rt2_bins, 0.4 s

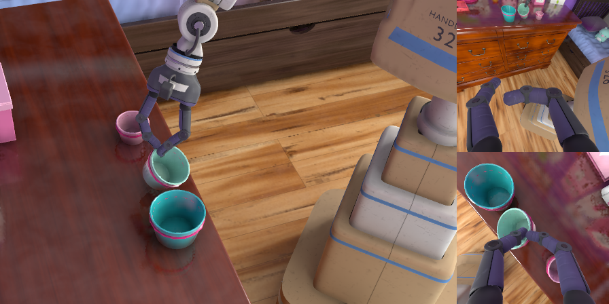R 574 -488 96, 49 -7 -87, 6 -99 12, 0, tips 0 -17 147, 0 -4 137. L 323 92 231, 19 -77 -60, -89 -39 22, 20, tips 0 -28 103, 0 -65 147. Camera 1360 -111 1023, -66 -20 -73, -39 92 10

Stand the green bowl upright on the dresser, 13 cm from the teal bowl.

0 128 127 124 132 128 128 255 128 128 128 128 128 128 128 128 128 128 128 128 215 128 128 129 128 128 128
